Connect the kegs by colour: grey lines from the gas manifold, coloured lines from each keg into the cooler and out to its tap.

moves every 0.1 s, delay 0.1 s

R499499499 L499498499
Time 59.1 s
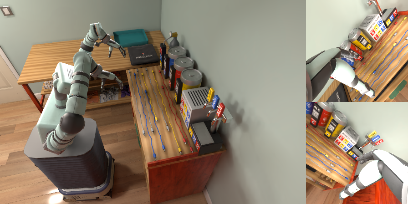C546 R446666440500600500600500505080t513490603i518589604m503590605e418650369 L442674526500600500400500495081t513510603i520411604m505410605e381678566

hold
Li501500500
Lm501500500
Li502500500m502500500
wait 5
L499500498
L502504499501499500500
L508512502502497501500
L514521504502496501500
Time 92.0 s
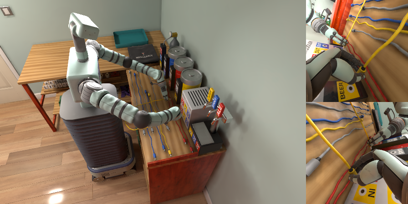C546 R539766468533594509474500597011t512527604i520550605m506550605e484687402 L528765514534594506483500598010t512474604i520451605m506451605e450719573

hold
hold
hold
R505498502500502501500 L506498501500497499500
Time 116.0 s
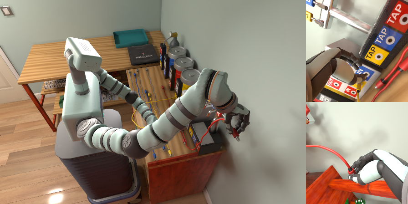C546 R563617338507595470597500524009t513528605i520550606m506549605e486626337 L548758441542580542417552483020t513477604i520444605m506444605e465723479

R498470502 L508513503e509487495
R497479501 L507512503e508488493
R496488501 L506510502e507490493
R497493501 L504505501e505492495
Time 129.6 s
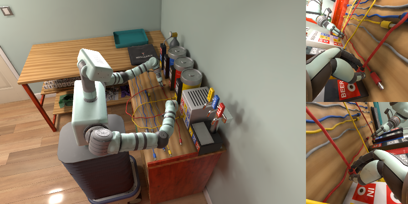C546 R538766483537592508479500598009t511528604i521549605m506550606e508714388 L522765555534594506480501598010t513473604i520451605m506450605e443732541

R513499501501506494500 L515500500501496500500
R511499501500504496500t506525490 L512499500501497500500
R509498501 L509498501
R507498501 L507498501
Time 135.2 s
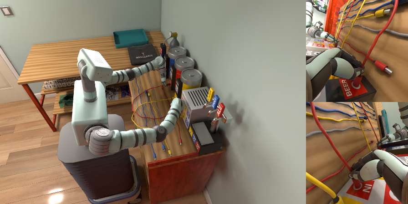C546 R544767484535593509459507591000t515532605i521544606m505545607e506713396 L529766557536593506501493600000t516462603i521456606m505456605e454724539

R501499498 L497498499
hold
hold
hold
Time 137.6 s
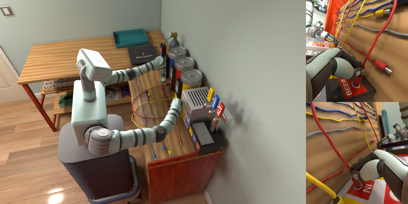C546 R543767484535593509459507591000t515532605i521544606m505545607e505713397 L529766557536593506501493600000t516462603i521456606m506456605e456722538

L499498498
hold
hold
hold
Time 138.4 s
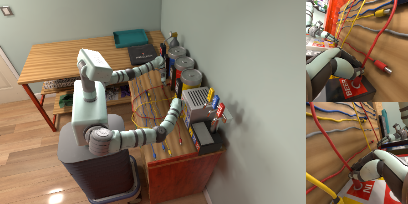C546 R543767484535593509459507591001t514532605i520545606m504546606e506713396 L529766557536593506501493600000t516462602i521455606m505455604e456722538

R493486497t498490499i500512498m501511499 L496489497t496517502i499488499m500488501
R489477496t498490500i500510499 L492482496t494517502m500492501
R487472494t499496500i500503500m500503500 L488477496t497507501i499498500m500498501
R487471492500502500500i500500501m500500501 L486475496500499500500t499500500
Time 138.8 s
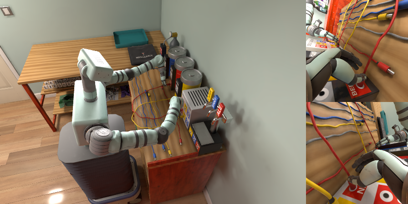C546 R539757482536593509459507591022t512522604i520557605m505556605e508710391 L526758556536593506500493600024t512480605i520444605m505444606e452724540

R489475485501507500500t500501501 L485475496500495500500t500497500m500501500
R493481476501513500500 L486478496499490499500t501497500
R497489462502518500500t501501500 L487485496498485499500
R501495450502522501500 L487493496498480499500
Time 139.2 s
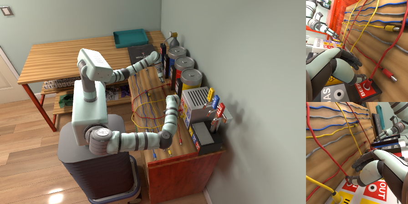C546 R536751472538593504476506597020t512523605i520556605m505556606e512705377 L521751555535593511486494599020t512477604i520444605m505445605e441727545

R503498438502524501500 L487496496498477499500
R503500430502524500500 L486497496498476499500
R502500427502525500500 L485498497498476498500e475518495
R503499426502525500500 L485499497498476498500e476518493
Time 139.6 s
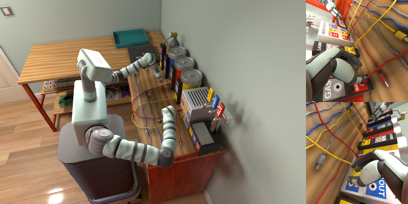C546 R537751443537593494513502599020t513523604i520556605m505556606e510704350 L515750554531593521451497587020t513477604i520444605m505445605e428735545

R504499426501525500500 L485499497498476499500e477515494
R504500425501525501500 L485499497498476499500e479513494
R504499425502525501500 L485499497498476499500e480512494
R504499425501525500500 L485499497498476499500e482511493
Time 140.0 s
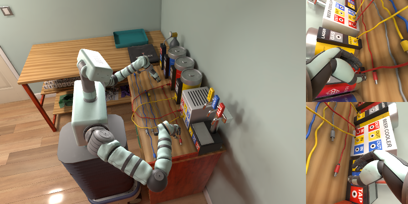C546 R538750411532593484548498587020t513523604i520556605m505556606e498701325 L508751554524593528423501563020t513477604i520444605m505445605e418741542

R504500425501525500500 L485498498498476499500e484510492
R504500425501525500500 L485498498498476499500
R504500425501525500500 L485499498498476499500
R504499427501525500500 L486499498498476499500
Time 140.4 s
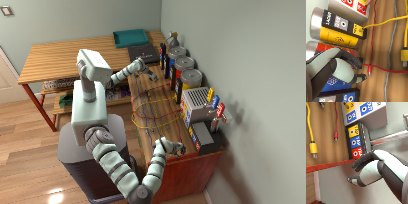C546 R539751378525594476577496564020t513523604i520556605m505556606e481691308 L501751553514594532405504531020t513477604i520444605m505445605e411745539

R504498432501525500500 L487499498498476499500e495510490
R504499440501524500500 L488499498498477499500e499511489
R503499453501521499500 L491499499499479499500
R502499467501518499500 L494499499499482499500
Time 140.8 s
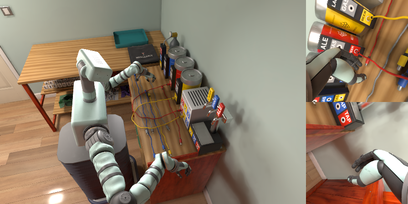C546 R540751352516594471594494533020t513523604i520556605m505556606e470680302 L496751553504594533400506496020t513477604i520444605m505445605e409749535

R501499481501512500500 L496499500499488500500
R500499492500506500500 L498499500500495500500
R499498497 L498499500500498500500
hold
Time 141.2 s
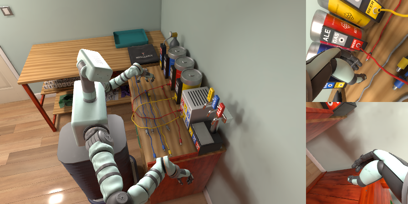C546 R540751346513595470597494522020t513523604i520556605m505556606e469679301 L495751553501595533401506484020t513477604i520444605m505445605e410750534

hold
hold
hold
L500499500
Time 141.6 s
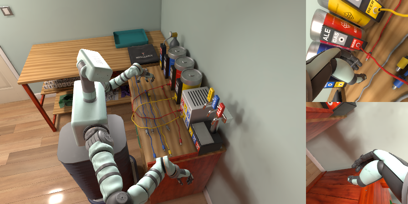C546 R540751346513595470597494522020t513523604i520556605m505556606e469679301 L495751553501595532401506484020t513477604i520444605m505445605e410750534

R499499501 L500499501
L500499501
R499499501
L499499500
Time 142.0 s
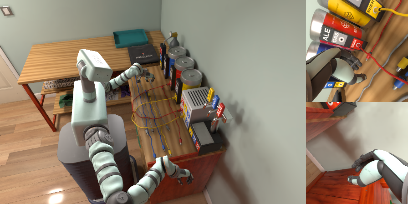C546 R540751347513595470597494522020t513523604i520556605m505556606e469680301 L495751553501595532401506484020t513477604i520444605m505445605e411750534

hold
B500501500
B500507500
B500518499
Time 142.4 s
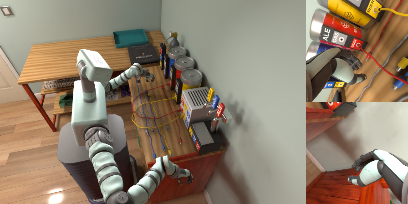C546 R540751347513595470597494522020t513523604i520556605m505556606e469680303 L495751553501594533401506484020t513477604i520444605m505445605e410750535

B500531499
B500543499
B500552499
B500558498
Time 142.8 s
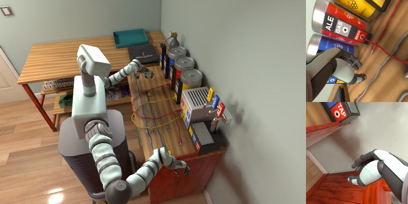C546 R536751365513595470597494522020t513523604i520556605m505556606e465680320 L491751571501595532401506485020t513477604i520444605m505445605e406750552

B500562498
B500562498
B500558499
B500553499
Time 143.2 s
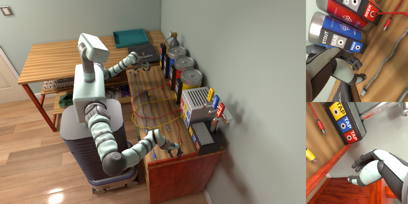C546 R529751391513594470598494521020t513523604i520556605m505556606e458680345 L486751597501595532401506485020t513477604i520444605m505445605e402750578

B500545499
B500534499
B500521499
B500509500
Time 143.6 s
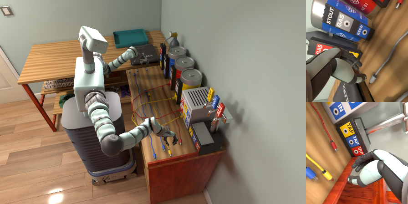C546 R526750406513594469598494521020t513523604i520556605m505556606e454680360 L483752613501595532401506486020t513477604i520444605m505445605e399750594

hold
hold
hold
R499497503500500500500
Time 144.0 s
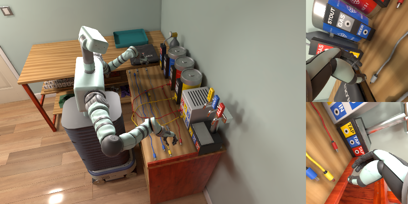C546 R526751405513595470598494521020t513523604i520556605m505556606e454680361 L483751612501595533401506486020t513477604i520444605m505445605e398750594

hold
hold
R499499499
hold
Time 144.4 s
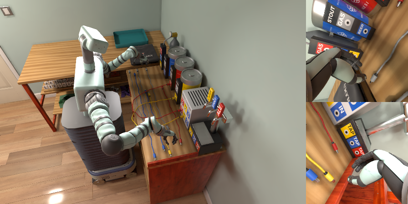C546 R526751406512595470598494521020t513523604i520556605m505556606e454680361 L483751612501595532401506486020t513477604i520444605m505445605e398750594

hold
R492498499 L492498498
R483498497 L483498497
R471498494 L471499494
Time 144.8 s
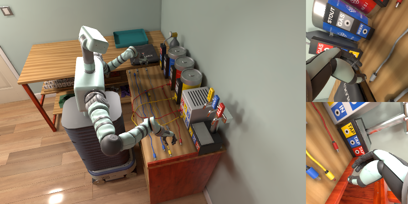C546 R521751405513595470598494521020t513523604i520556605m505556606e452677360 L478751611501595532401506486020t513477604i520444605m505445605e395750594

R463499491 L461500491
R465503491 L457503491
R471510493 L459509491e459505480
R479517495 L470517493
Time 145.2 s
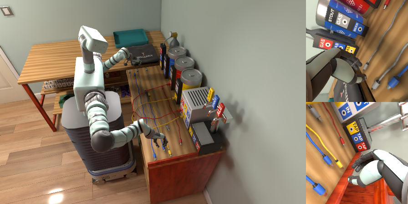C546 R508753402513595470598493521020t513523604i520556605m505556606e445669360 L462753608502595533401507486020t513477604i520444605m505445605e377751588

R484522496 L481522496
R486524497 L490524498
R487523497 L497523499
R490517498 L499518500
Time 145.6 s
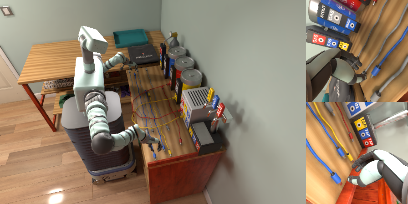C546 R502764400513595470598494521020t513523604i520556605m505556606e446675359 L458764607501595532401506486020t513477604i520444605m505445605e369754580

R495510499 L499511500
R497505500 L499505500
hold
R499498500
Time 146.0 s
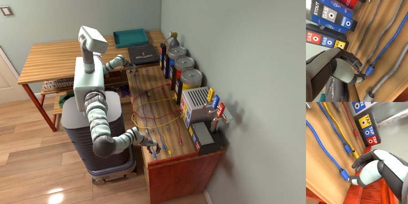C546 R501767400512595470598494521020t513523604i520556605m505556606e447677358 L458767607501595532401506486020t513477604i520444605m505445605e368754578

hold
hold
hold
R500500500 L501500500500499499500
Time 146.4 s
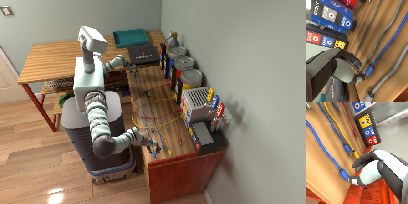C546 R501767400512595470598494521020t513523604i520556605m505556606e447677358 L458767607501595532401506486020t513477604i520444605m505445605e368754578

R500503500 L503503499500498499500
R500508500499499500500 L503508498499497500500
R501512500 L503512498499497500500
R500514500 L502514499
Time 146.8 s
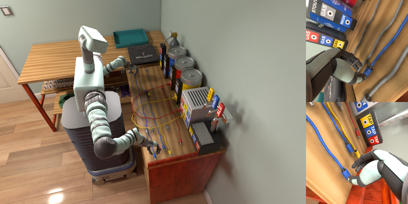C546 R501771400513594469597494522020t513523604i520556605m505556606e448681358 L459771606500595532402506482020t513477604i520444605m505445605e370756575

R499514500 L500514500
R499510500 L498510500
R499504501 L498505500
R498501500
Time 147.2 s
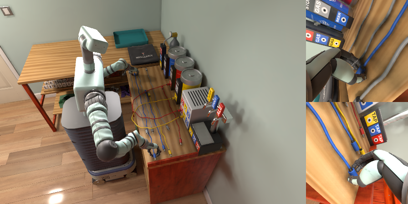C546 R501775400513594469597494522020t513523604i520556605m505556606e449686358 L459775606500595532402507482019t512476604i520444605m505445605e369757573

hold
R499501500 Lt500501500
Li501501500
hold
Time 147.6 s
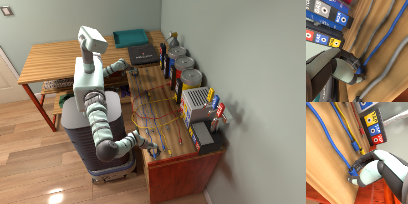C546 R501776400513594470597493521020t513523604i520556605m505556606e449686358 L459776606500595532402507482019t512476604i519444605m505445605e369757573

L500500501e493489517
Le486475536
Lt501501500e485467544
Lt501500500e489463544
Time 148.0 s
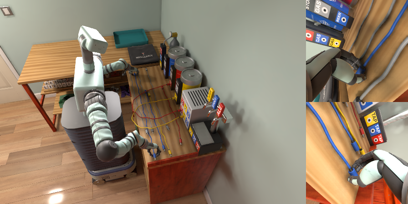C546 R501776400513594469597493521020t513523604i520556605m505556606e449686358 L459775606501595532402507481020t512477604i520445605m505445605e364748586

Le494460542
Rt500499501i501499500 Li500499500e499457540
Le504456538
Le509456534
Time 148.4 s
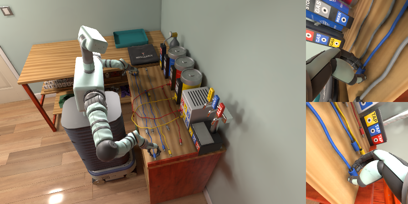C546 R501775400513594469597493521019t512524605i520555605m505556606e449686358 L459775606501595532402507482019t513477604i520445605m505445605e364730603

Le513456530
Rt501498500 Le511468520
Lt500501501
hold
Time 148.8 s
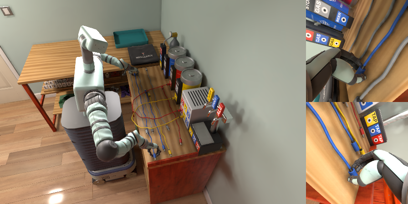C546 R501775400513594469597494522019t512523605i520555605m505556606e449686358 L459775606501595532402507482019t513477604i520445605m505445605e368717611

hold
Ri500501500 L499501500
Rt501502500i500498500m500496499 Lt500497500i500502500m500503500
Rt501505500i500496500m500494499 Lt500494500i500505500m500505500
